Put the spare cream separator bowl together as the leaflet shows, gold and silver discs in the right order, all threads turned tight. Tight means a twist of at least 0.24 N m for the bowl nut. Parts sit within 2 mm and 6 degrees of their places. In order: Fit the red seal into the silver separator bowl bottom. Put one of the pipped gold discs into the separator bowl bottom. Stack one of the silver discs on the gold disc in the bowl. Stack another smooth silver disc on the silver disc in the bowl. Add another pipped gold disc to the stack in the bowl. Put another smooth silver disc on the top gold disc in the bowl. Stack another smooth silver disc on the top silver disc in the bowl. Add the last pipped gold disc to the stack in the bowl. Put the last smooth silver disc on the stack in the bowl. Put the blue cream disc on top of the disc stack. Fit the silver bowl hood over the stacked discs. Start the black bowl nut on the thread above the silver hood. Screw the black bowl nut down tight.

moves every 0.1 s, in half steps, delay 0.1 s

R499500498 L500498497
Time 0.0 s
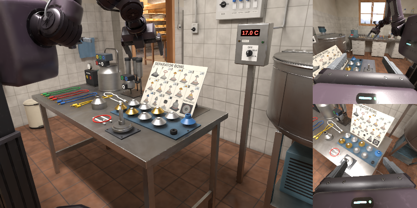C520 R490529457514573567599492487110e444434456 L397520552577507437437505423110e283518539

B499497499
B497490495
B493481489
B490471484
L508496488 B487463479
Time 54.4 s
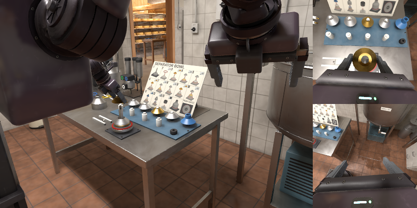C520 R544529342535573558589492456110e501434356 L453587495539585536567500426073e351520476

L502500486500502500500
L499500494500502500500
hold
hold
L500498498
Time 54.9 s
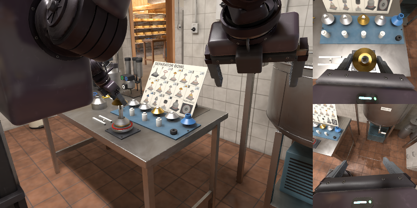C520 R544529342535573558589492456110e501434356 L454588490540585534565500424073e351521476

hold
L500500498
L498512500
L498526500
L500542498
L500552498
L498560498
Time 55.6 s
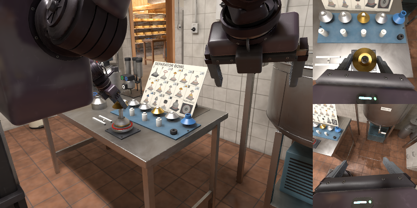C520 R544529342535573558589492456110e501434356 L454592490540585534565500424073e351523475

L500562498
L500552498
L498536498
L498522498
L500516498500500500517
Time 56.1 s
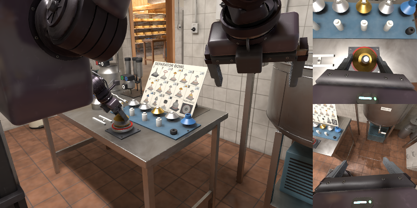C520 R544529342535573558589492456110e501434356 L454608490540585534565500424073e351528473

L500508498
hold
hold
hold
hold
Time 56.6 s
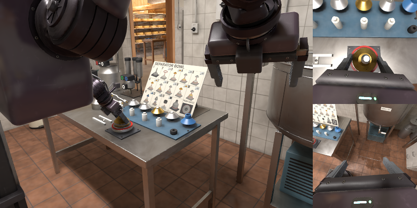C520 R544529342535573558589492456110e501434356 L455611490540585534565500424083e351529473

hold
hold
L500486498
L500468498
L498440500
L500418502
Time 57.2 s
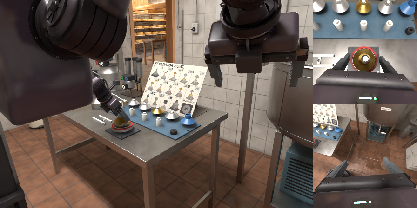C520 R544529342535573558589492456110e501434356 L455607490540585534565500424090e351528473

L506414517500498500500
L515422541500496500503
L525456566500494500500
L534492585500492500500
L537510592502490500500
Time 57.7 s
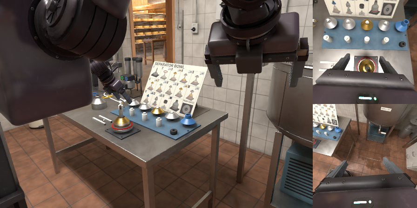C520 R544529342535573558589492456110e501434356 L459589501539585536567500426092e355525477

L535516593502490498500
L532522591502492498500
L532524589502492500500
L534528589502490500500
L534534589502490500500
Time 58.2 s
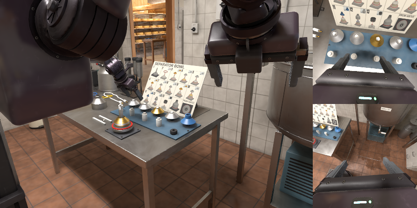C520 R544529342536573558589492456110e501434356 L469594527536584539574500432093e368534480

L532538587504490498500
L529538583504492498500
L524534572502492500500
L520528556502494500500
L514520537502496500500
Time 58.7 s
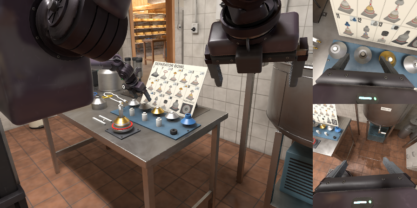C520 R544529342536573558589492456110e501434356 L477605550534584543579500439093e386538482

L504512522
L501504510
L498500502502498500500
hold
hold
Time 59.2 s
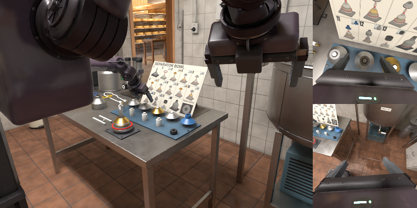C520 R544529342535573558589492456110e501434356 L479607554533583544580500440093e392538482

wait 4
L498498498
hold
hold
L498508496500500498497
L498518496
L497528494
L499532494
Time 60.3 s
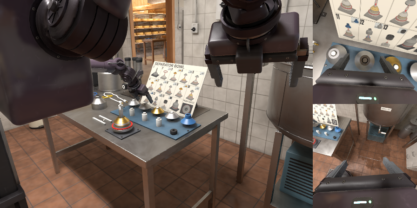C520 R544529342535573558589492456110e501434356 L479610554533583544580499440093e392539481

L500530496
L500522498
L498516498
L498512498
hold
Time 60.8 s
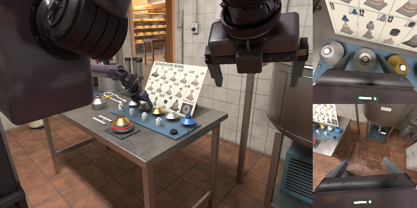C520 R544529342535573558589492456110e501434356 L479617554533583544580500440090e394541480

hold
L500498496500502500481
hold
L498498498
hold
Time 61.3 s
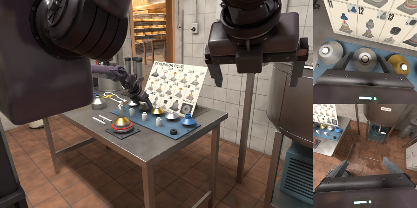C520 R544529342535573558589492456110e501434356 L479618553534583544580499439090e394541480

hold
hold
hold
L500498498502500500495
hold
hold
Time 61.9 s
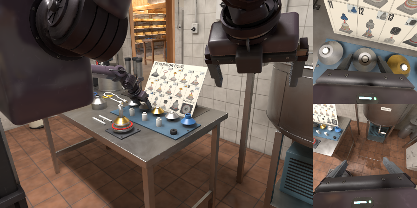C520 R544529342535573558589492456110e501434356 L479618554534583544580500439074e394541480

L498484498
L498466496
L497440490
L492426481
L481428454498504500500
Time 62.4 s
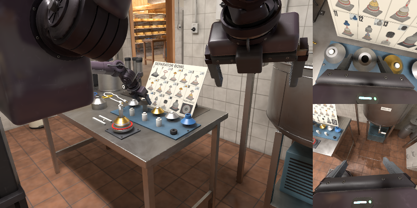C520 R544529342535573558589492456110e501434356 L478609552534583545580500439074e391539481

L469440425498508500500
L466448413500510500500
L466454409500510500500
L465460405498510500500
L463466406498510500500
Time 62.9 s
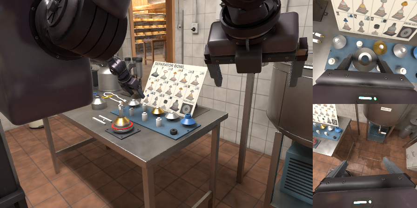C520 R544529342535573558589492456110e501434356 L470594531537583542575500434074e373535481

L463472404500510500500
L463478402500510500500
L463486400498510500500
L463492402498508500500
L466496411500508500500
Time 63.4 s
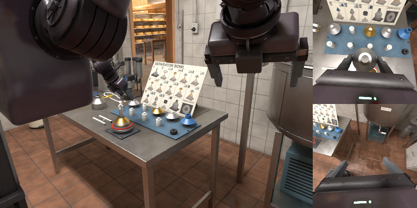C520 R544529342535573558589492456110e501434356 L461588507541583538569500427074e357526477

L472500427500508500500
L480502450
L488502469498502500500
L494500485
hold
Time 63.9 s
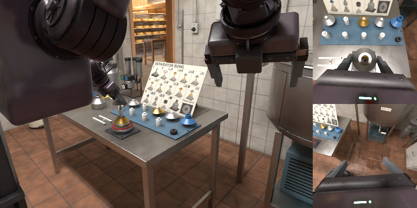C520 R544529342535573558589492456110e501434356 L454588490542583536565500424074e350520475

hold
hold
L500512498
L500526498
L500540498
L498550500
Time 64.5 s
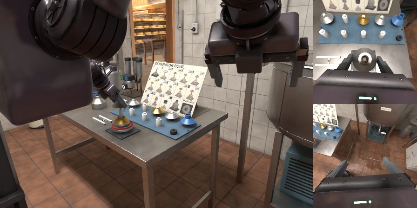C520 R544529342535573558589492456110e501434356 L454591490542583536565500424074e349521475

L498558498
L498560498
L500550498
L500534498
L500522496
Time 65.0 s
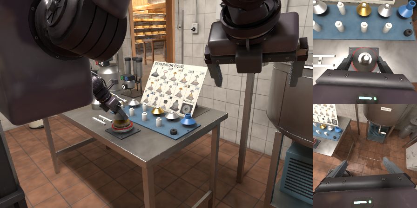C520 R544529342535573558589492456110e501434356 L454607490542583536565500424074e350526473

L498514498500500500516
L498506498
L500502498
hold
hold
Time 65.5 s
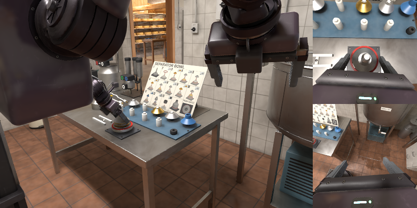C520 R544529342535573558589492456110e501434356 L454610490542583536565499424090e350528472

hold
L498484498
L498468498
L500442500
L504420502
L521416508500502500500
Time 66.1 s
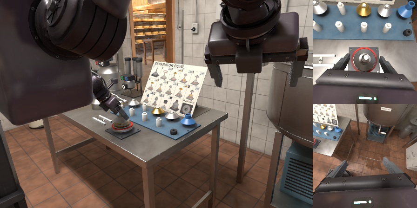C520 R544529342535573558589492456110e501434356 L454605490542583536565499424090e349525473

L542426515
L567458525500504502500
L586492535500506502500
L593512536500506500500
L590518534502506500500
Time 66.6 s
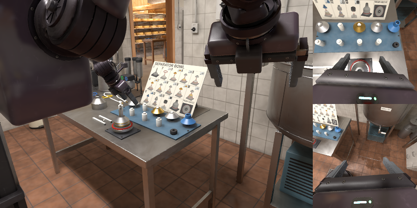C520 R544529342535573558589492456110e501434357 L469589496543584534562500422090e363533478

L588520532502506500500
L588524532
L586528535500504500500
L584532535500506500500
L582536535502506498500
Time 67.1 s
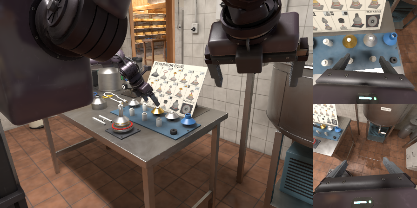C520 R544529342536573558589492456110e501434356 L494595505544584532558500419090e387542479

L580538533502506498500
L568534529
L553528522502502500500
L534520516502502500500
L517510510
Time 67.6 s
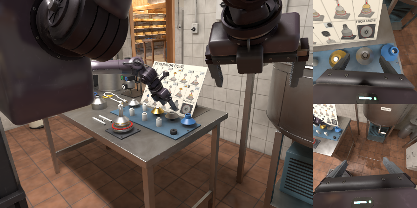C520 R545529342535573558589492456110e501434356 L514604513546584530555500416090e407542477

L505506506
hold
L498498500
hold
hold
L498508498
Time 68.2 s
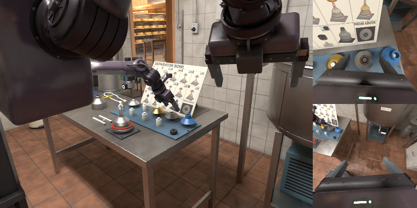C520 R545529342535573558589492456110e501434356 L518607515546584530554500416090e411542477

L498518498
L498530498
L498536500
L498532500
L498524500500500498500
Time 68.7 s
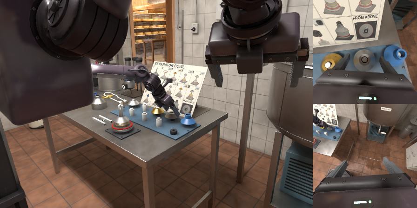C520 R545529342535573558589492456110e501434356 L518614515546584530554500416090e412543475

L498518498
L498512498
L498504498
hold
L498498498500500500481
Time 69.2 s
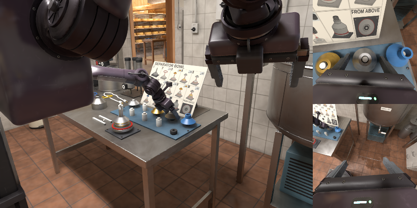C520 R545529342535573558589492456110e501434356 L518618515546583530554500416090e412544474

hold
hold
L498498500
hold
hold
L498498498500500500497
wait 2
L498484498
L496464498
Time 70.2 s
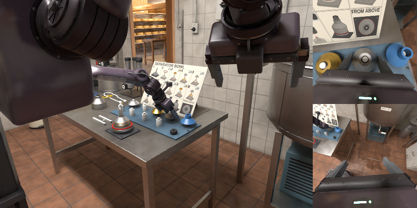C520 R545529342535573558589492456110e501434356 L518618515546583530554500416073e412544474

L490440497
L479428492
L454430481500498500500
L426440470500496500500e427504510
L412450466500494500500
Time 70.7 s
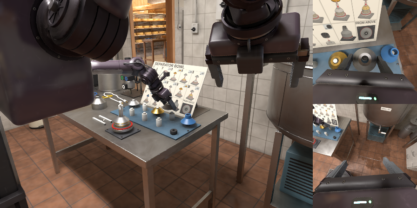C520 R545529342535573558589492456110e501434356 L513603513546583530555500416073e404542478

L407454464500494500500
L407460462498494500500
L405466462498494500500
L403472463500494500500
L403478461500494502500
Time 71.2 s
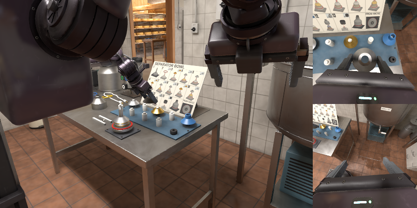C520 R544529342535573558589492456110e501434356 L488591503545583533559500419073e380540479

L403486459498494502500
L403494459498494500500
L413500463
L428500470500496500500
L451500479
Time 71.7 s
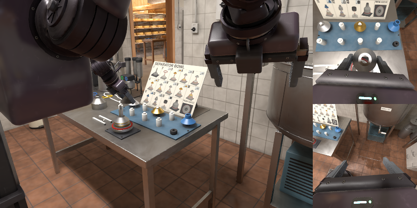C520 R544529342535573558589492456110e501434356 L462587493543583535563500423073e356528476

L472500487
L487500493
hold
L498500498
hold
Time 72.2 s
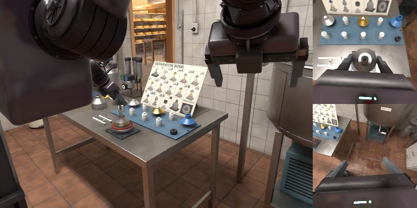C520 R544529342535573558589492456110e501434356 L454588490542583536564500423073e350521475

hold
hold
L498510498
L500526500
L500540500
L500548498
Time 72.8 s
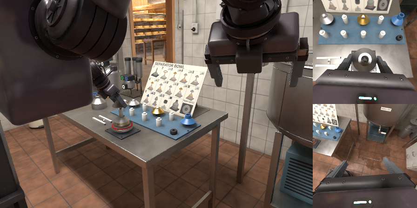C520 R544529342535573558589492456110e501434356 L454592490542583536564500423073e349522474

L498554496
L498556498
L498546498
L498532498
L500522498
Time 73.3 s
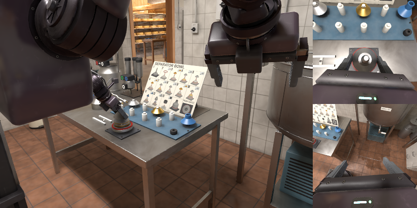C520 R544529342535573558589492456110e501434356 L454606490542583536564500423073e349526472

L500514498500500500517
L500506498
L500502498
hold
hold
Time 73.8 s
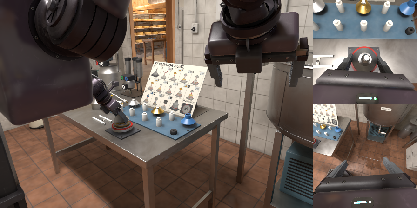C520 R544529342535573558589492456110e501434356 L454609490542583535564500423075e350528472

hold
hold
hold
L498482498
L498464498
L500438500500498500500
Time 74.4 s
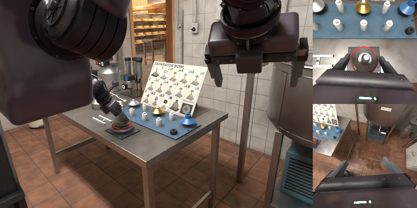C520 R544529342535573558589492456110e501434356 L454609490542583535564500423090e349527472

L505416506500498500503
L523420524
L543438545500498500500
L561474560
L570504569500498502500
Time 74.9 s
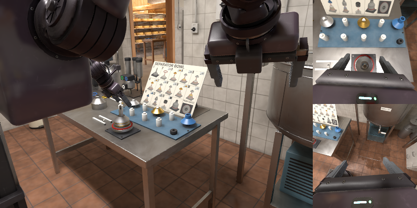C520 R544529342536573558589492456110e501434356 L459589495542583536565500424093e354527476

L570520571
L570526571500498500500
L568530569
L568532567
L566538567502498500500
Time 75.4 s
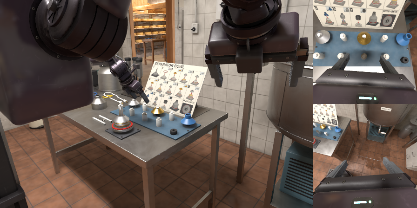C520 R544529342535573558589492456110e501434356 L479594515541584536566500425093e375539479

L564540567
L555538558
L541534546
L528524531
L514512519
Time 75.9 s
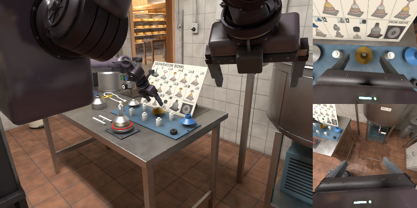C520 R545529342535573558589492456110e501434356 L496605532540584536567500426093e396541480

L505506508
hold
L498500500
hold
hold
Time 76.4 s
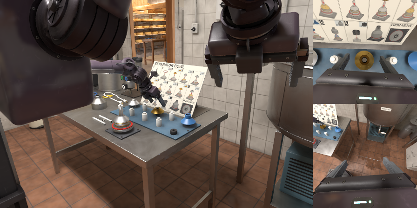C520 R544529342535573558589492456110e501434356 L498607534541584537567500426093e399541479

hold
L498506498500498500497
L498516498
L498528498
L498534500
L498532500
